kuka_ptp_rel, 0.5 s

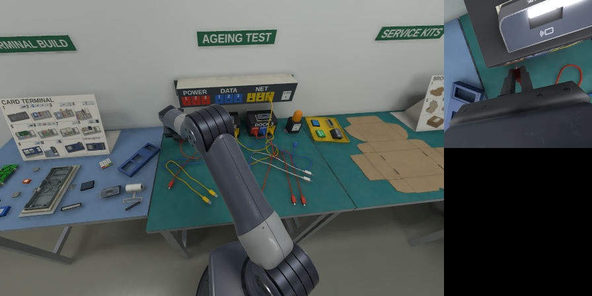R joints -29 58 52 -14 51 37, 668 292 47, 38 -1 -93, 0 -100 0, 13. Torso joints 429. Base. Head -6 47. Camera 21 146 654, 68 -7 -73, -10 -99 0

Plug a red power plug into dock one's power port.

PTP_REL {A1 0.68, A2 2.31, A3 -4.46, A4 0.69, A5 1.97, A6 -1.47}
GRIP(0.0)
SET_base({forward -0.4, left 0.0, turn_left 0.03})
